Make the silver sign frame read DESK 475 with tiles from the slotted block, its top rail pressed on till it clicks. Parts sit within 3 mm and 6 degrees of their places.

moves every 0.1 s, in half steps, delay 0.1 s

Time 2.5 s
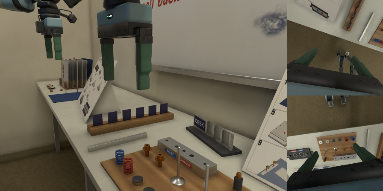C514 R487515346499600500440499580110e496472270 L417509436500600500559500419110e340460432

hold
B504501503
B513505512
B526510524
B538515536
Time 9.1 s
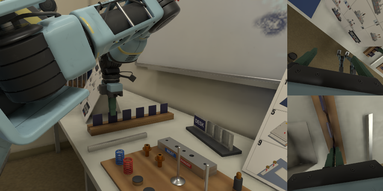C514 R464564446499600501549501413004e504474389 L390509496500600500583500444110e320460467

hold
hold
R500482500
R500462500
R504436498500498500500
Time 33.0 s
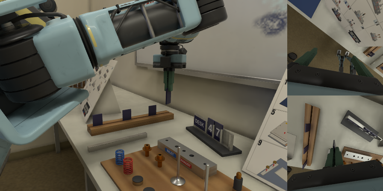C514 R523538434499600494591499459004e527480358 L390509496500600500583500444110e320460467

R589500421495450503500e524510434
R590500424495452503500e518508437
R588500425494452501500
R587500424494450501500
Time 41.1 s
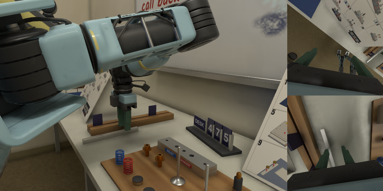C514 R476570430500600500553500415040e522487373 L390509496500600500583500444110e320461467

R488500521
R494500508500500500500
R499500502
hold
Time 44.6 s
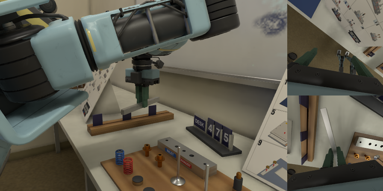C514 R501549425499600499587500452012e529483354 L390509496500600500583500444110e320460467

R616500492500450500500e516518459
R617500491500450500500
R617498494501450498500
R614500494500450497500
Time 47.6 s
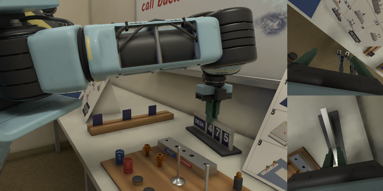C514 R554562421500600501596500529012e534496347 L390509496500600500583500444110e320460467

R498534499
R498538499
R502502501500500500500
R500500500499500502500
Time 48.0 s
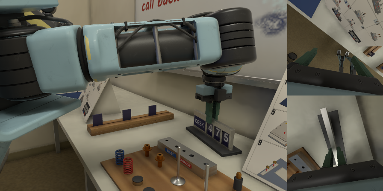C514 R554563421500600501596500529012e534496347 L390509496500600500583500444110e320460467

hold
hold
hold
hold
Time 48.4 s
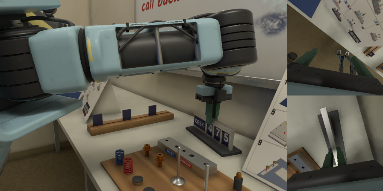C514 R554563421499600500596500529012e534496347 L390509496500600500583500444110e320460467

R498494499497502500500
R498492499
hold
hold
R498498499500500500500
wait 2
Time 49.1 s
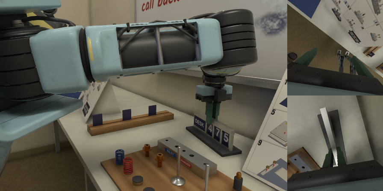C514 R554563421499600500596501529012e534496347 L390509496500600500583500444110e320460467

hold
R500498500
hold
hold
hold
R500500500
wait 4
R500500500500500500514
hold
hold
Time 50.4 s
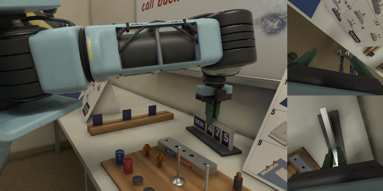C514 R554563421499600500596501529026e534496347 L390509496500600500583500444110e320460467

hold
R500492500
R498474499498500499500
R494454501
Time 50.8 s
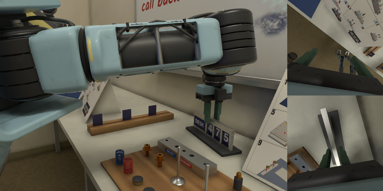C514 R554560421500600500596500529026e533495347 L390509496500600500583500444110e320460467

R486440501500500500503
R469438506500500500513
R443444509
R426452514499500502508
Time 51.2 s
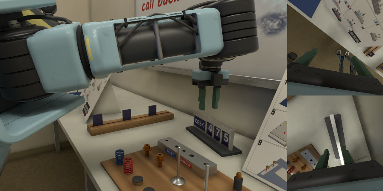C514 R547547422500600500596500529039e533490346 L390509496500600500583500444110e320460467

R430462512
R444474511500500500503e495482506
R461482506e495480506
R479490503e497490503
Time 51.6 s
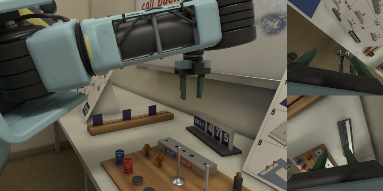C514 R535541424500600499596500529050e532486347 L390509496500600500583500444110e320460467

R492496501
hold
hold
hold
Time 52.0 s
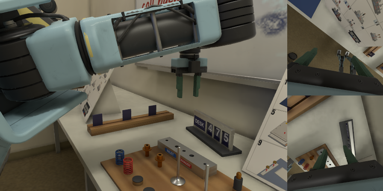C514 R534540424500600499596500529050e532486347 L390509496500600500583500444110e320460467

hold
hold
hold
hold
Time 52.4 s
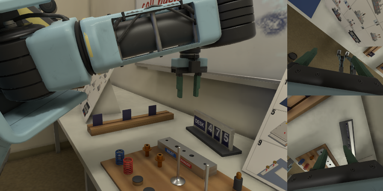C514 R534540424500600499596500529050e532486347 L390509496500600500583500444110e320460467

hold
hold
hold
hold
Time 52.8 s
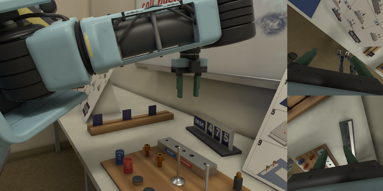C514 R534540424500600499596500529050e532486347 L390509496500600500583500444110e320460467

done
